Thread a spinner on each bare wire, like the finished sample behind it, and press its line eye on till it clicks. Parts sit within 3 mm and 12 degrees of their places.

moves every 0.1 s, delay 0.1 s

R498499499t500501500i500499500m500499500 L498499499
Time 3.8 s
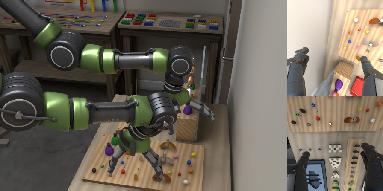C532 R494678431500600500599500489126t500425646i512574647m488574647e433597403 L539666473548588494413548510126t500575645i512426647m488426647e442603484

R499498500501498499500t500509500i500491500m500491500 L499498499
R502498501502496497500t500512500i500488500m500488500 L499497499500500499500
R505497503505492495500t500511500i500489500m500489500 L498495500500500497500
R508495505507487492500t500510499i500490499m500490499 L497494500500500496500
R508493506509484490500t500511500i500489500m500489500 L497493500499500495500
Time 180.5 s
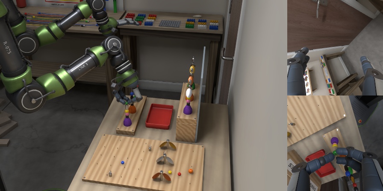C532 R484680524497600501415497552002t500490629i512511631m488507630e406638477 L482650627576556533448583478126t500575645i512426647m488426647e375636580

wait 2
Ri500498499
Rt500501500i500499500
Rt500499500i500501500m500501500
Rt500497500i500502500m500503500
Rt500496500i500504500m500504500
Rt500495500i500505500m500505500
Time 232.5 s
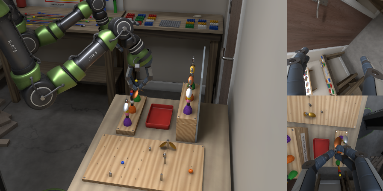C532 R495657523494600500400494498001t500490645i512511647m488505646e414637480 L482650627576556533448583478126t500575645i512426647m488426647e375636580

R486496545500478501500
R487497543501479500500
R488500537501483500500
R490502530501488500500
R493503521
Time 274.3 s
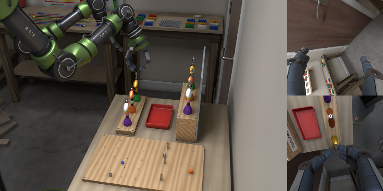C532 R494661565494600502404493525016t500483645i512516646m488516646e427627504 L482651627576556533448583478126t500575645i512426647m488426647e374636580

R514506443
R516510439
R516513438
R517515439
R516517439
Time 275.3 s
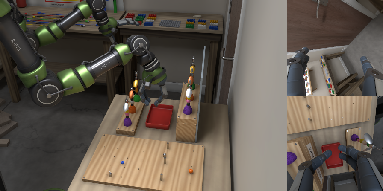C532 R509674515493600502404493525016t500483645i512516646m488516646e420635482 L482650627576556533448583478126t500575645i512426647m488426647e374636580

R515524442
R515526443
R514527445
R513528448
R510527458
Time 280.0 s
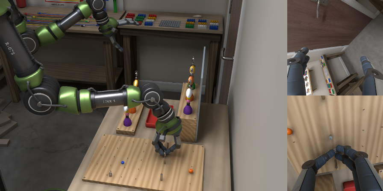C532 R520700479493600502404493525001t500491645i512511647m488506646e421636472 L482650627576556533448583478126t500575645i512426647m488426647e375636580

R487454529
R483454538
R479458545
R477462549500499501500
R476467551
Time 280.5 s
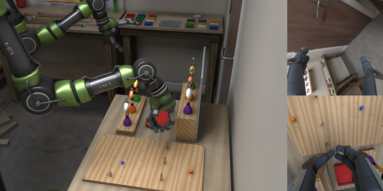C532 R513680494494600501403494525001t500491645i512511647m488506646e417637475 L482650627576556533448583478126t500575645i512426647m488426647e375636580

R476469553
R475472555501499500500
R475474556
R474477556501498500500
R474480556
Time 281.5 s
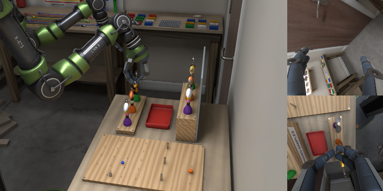C532 R492661541493600501403493523001t500491645i512511647m488506646e419634489 L482650627576556533448583478126t500575645i512426647m488426647e375636580

R493504512
R497505505
hold
R500501500
hold
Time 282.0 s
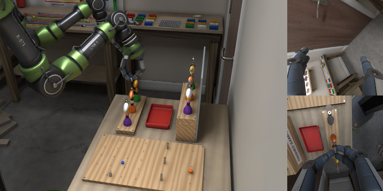C532 R489662547493600501403493523001t500491645i512511647m488506646e419634492 L482650627576556533448583478126t500575645i512426647m488426647e374636580

hold
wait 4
R499500498t500502500i500495498
hold
hold
hold
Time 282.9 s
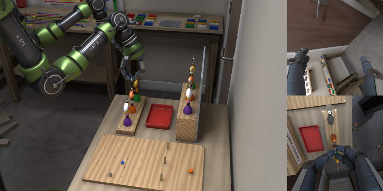C532 R489662547493600501403493523001t500490645i512511647m488506646e419634492 L482650627576556533448583478126t500575645i512426647m488426647e374636580

R499504499
R499508499
R498509499
R499506499
R499505499
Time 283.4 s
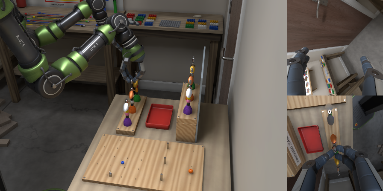C532 R489665547493600501403493523001t500490646i512511646m488506646e418634491 L482650627576556533448583478126t500575645i512426647m488426647e375636580

R499505499
R499505499
R499504499
hold
R499501499
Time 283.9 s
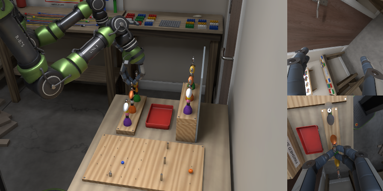C532 R489667547493600501403493523001t500490646i512511646m488506646e417634491 L482650627576556533448583478126t500575645i512426647m488426647e375636580

hold
hold
Rt500501499i500498499
Rt500501500i500499500
Rt500498500i500502500m500502500
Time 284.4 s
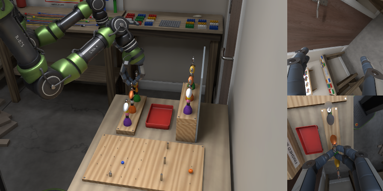C532 R489668547493600501403493523001t500490646i512511647m488506646e417634491 L482650627576556533448583478126t500575645i512426647m488426647e374636580

Rt500497500i500503500m500503500
Rt500495500i500504500m500505500
hold
Rt500497500i500501500m500505501
Ri500499500m500504501
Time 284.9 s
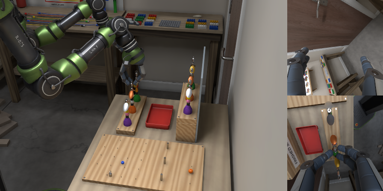C532 R489668547493600501403493523009t500486646i512515647m488510646e417634491 L482650627576556533448583478126t500575645i512426647m488426647e375636580

R499498499
R499496499i500499500
R499494499m500501500
R499494500m500501500
hold
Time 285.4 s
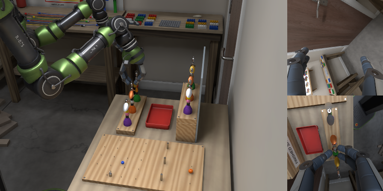C532 R488667547493600501403493523012t500485646i512514647m488513646e417634491 L482650627576556533448583478126t500575645i512426647m488426647e375636580

hold
hold
R499499499t500504500i500495500m500496500
Rt500505500m500495500
Rt500505500i500494500
R499500499t500505500i500494500m500495500
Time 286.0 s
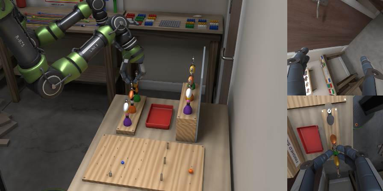C532 R488666547493600501403493523007t500487646i512511647m488512647e418634491 L482650627576556533448583478126t500575645i512426647m488426647e375636580

Rt500505500i500494500m500495500
Rt500505500m500495500
Rt500502499i500498499m500499499
Rt500502498i500497498m500500499
R499500499t500504498i500494498m500498499
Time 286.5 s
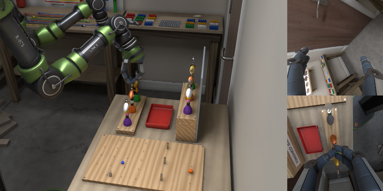C532 R488666547493600501403493523000t500493646i512506648m488505647e418634491 L482650627576556533448583478126t500575645i512426647m488426647e375636580

R499501499
hold
Rm500498500
R499502499t500504499i500495498
R499503499i500494497m500497499
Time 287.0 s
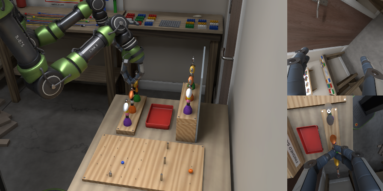C532 R488666547493600501403493523000t500494645i512505647m488505646e418634491 L482650627576556533448583478126t500575645i512426647m488426647e375636580

R499505499
R499506499
R499508499i500494498
R499510499
R499511499
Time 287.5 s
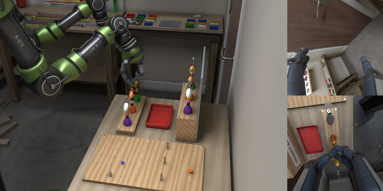C532 R488666547493600501403493523000t500495645i512506647m488504646e418634491 L481650627576556533448583478126t500575645i512426647m488426647e375636580

R500511499
hold
R499511499
hold
R499508499
R499505499
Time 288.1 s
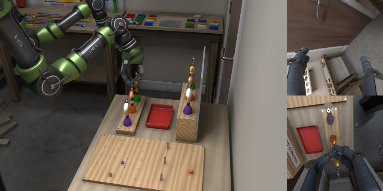C532 R488667547493600501403493523000t500495645i512506647m488504646e418634491 L481650627576556533448583478126t500575645i512426647m488426647e375636580

R499503499
R499501499
R499501499
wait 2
Rt500502499i500497499m500499499
Rt500501500i500501500m500500501
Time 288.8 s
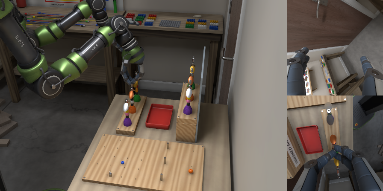C532 R488666547493600501403493523000t500494645i512507647m488505647e418634491 L482650627576556533448583478126t500575645i512426647m488426647e375636580

Rt500498500i500502500m500502500
Rt500497500i500503500m500503500
Rt500495500i500504500m500504499
Rt500491500i500509500m500508500
Rt500488500i500510500m500509500
R499500499i500509500m500507501
Rt500496501i500503500
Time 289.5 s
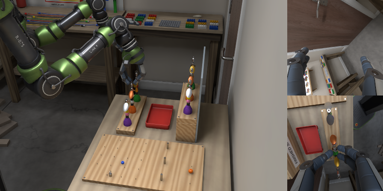C532 R488667547493600501403493523013t500484645i512515647m488513646e417634491 L482650627576556533448583478126t500575645i512426647m488426647e375636580

Rt500500501
R499500499i500498500m500501500
R499503499
R499505499
R499506499
R499504499
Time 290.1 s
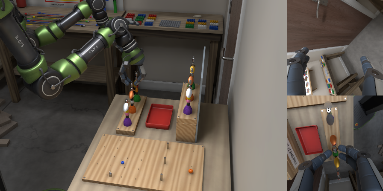C532 R488668547493600501403493523016t500483646i512516647m488515646e417634490 L482650627576556533448583478126t500575645i512426647m488426647e375636580

hold
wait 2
Rt500506500i500495500m500495500
hold
R500500499t500506500i500495500
Rt500506500i500494500m500495500
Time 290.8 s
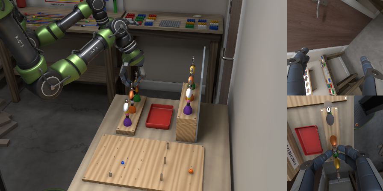C532 R488669547493600501403493523009t500487646i512513647m488513647e417635490 L482650627576556533448583478126t500575645i512426647m488426647e375636580

Rt500506500i500495500m500495500
Rt500501499i500499499m500495500
Rt500500499i500500499m500495500
Rt500506498i500495498m500498499
Rt500510496i500491497m500497497
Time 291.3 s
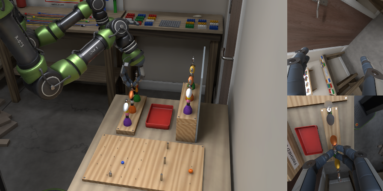C532 R488669547493600501403493523002t500490646i512511647m488506647e417635490 L482650627576556533448583478126t500575645i512426647m488426647e375636580

Rt500512495i500489496m500496497
hold
R498497500
hold
R498496500
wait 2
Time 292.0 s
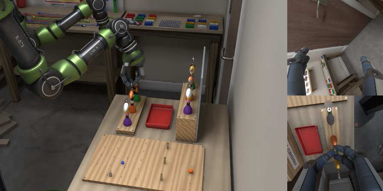C532 R489669547493600501403493523000t500492645i512510647m488503644e417635490 L482651627576556533448583478126t500575645i512426647m488426647e374636580

hold
Rt500505498i500495498m500499500
Rt500501500i500500501m500501500
Rt500499500i500502500m500502500
Rt500498500i500503500m500503500
R499498499t500497499i500504499m500505500
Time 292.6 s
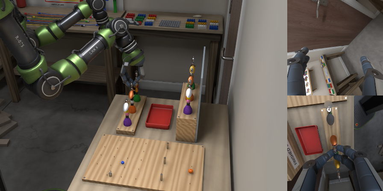C532 R488669547493600501403493523000t500490646i512512648m488503644e417635490 L482650627576556533448583478126t500575645i512426647m488426647e374636580

Rt500493499i500506499m500508501
Rt500493499i500503500m500509502
Rt500495500i500502500m500508502
Rt500499500
Rm500503501
